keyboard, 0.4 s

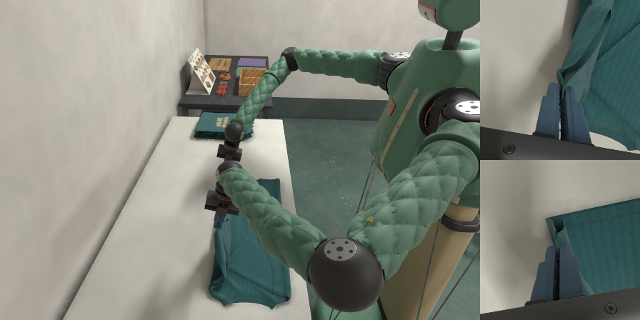R -59 858 1265, -20 98 1, 98 20 -5, 3. L -66 759 793, -20 98 1, 98 20 -6, 4. Base. Camera 936, 1 54 84, 100 -1 0

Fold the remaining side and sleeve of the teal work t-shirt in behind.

R> a16 f1 w1 l5 x2 L> a41 f5 w3 l5 x4
